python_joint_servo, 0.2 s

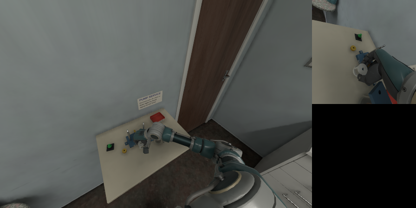R joints 16 46 -37 112 42 -55 1, 480 -129 977, 7 -3 -100, 76 65 4, 34, tips 15 20 124, 21 70 126, 4 68 125, -12 63 122, -28 65 109. Torso joints 892. Base. Camera 126 -46 1622, 66 -37 -65, -49 -87 0
arm.servo_j([0.284, 0.798, -0.647, 1.950, 0.727, -0.961, 0.012])
arm.gripper.move(0.034)
arm.move_thumb(0.015, 0.020, 0.124)
arm.move_index(0.021, 0.070, 0.126)
arm.move_middle(0.004, 0.068, 0.125)
arm.move_ring(-0.012, 0.063, 0.122)
arm.move_little(-0.028, 0.065, 0.109)
torso.move(0.892)
base.move(0.000, 0.000, 0.000)

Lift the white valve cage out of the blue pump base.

arm.servo_j([0.220, 0.795, -0.659, 1.941, 0.678, -0.904, 0.017])
arm.gripper.move(0.019)
arm.move_thumb(0.015, 0.027, 0.123)
arm.move_index(0.021, 0.064, 0.125)
arm.move_middle(0.005, 0.067, 0.125)
arm.move_little(-0.028, 0.064, 0.109)
